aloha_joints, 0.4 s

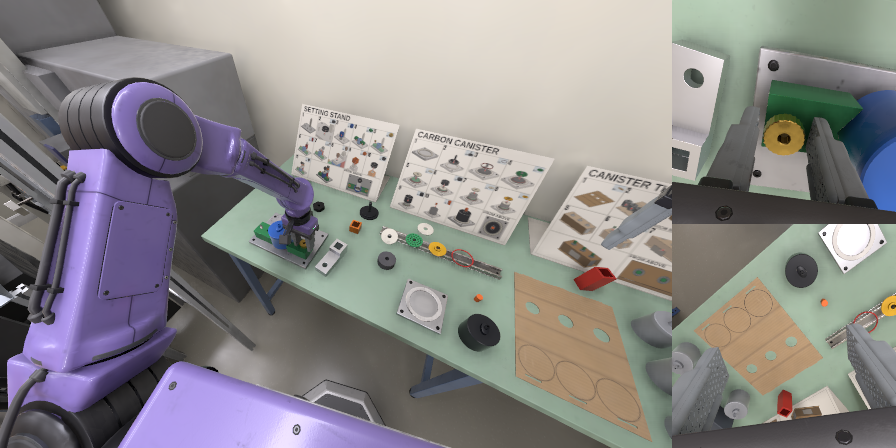R joints 170 68 49 111 64 152 -162, 352 -329 417, 0 0 -100, 64 77 0, 94. L joints 134 7 9 101 -8 -41 14, 507 220 67, 0 0 -100, 23 97 0, 39. Torso joints 815. Base. Camera 126 19 648, 63 16 -76, 24 -97 0
[2.346, 0.122, 0.156, 1.761, -0.146, -0.724, 0.250, 0.41, 2.966, 1.194, 0.862, 1.944, 1.113, 2.647, -2.829, 1.00, 0.815, 0.000, 0.000, 0.000]

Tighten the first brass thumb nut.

[2.366, -0.080, 0.015, 1.764, 0.263, -0.694, 0.959, 0.41, 2.966, 1.194, 0.862, 1.944, 1.114, 2.646, -2.829, 1.00, 0.815, 0.000, 0.000, 0.000]
